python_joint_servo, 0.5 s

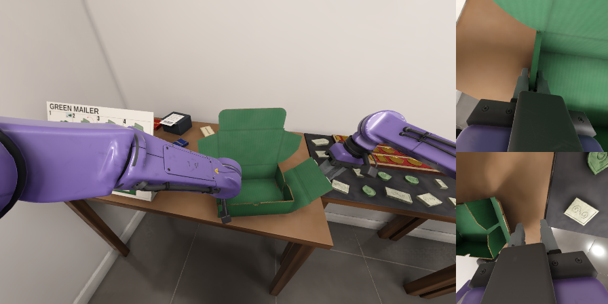R joints 142 69 43 99 -35 -93 50, 508 -352 81, 14 26 -95, 1 -96 -26, 32. L joints 154 -8 40 110 -54 -45 98, 501 14 42, 55 10 -83, 0 -99 -12, 16. Torso joints 569. Base. Camera 134 -4 496, 78 -4 -63, -5 -100 0
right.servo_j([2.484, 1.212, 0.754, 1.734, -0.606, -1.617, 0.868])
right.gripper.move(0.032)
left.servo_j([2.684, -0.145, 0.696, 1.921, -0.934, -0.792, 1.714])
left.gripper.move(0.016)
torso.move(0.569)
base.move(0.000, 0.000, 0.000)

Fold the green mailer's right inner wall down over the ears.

right.servo_j([2.431, 1.163, 0.815, 1.789, -0.453, -1.424, 0.857])
right.gripper.move(0.090)
left.servo_j([2.672, -0.162, 0.698, 1.901, -0.910, -0.829, 1.703])
left.gripper.move(0.000)
torso.move(0.567)
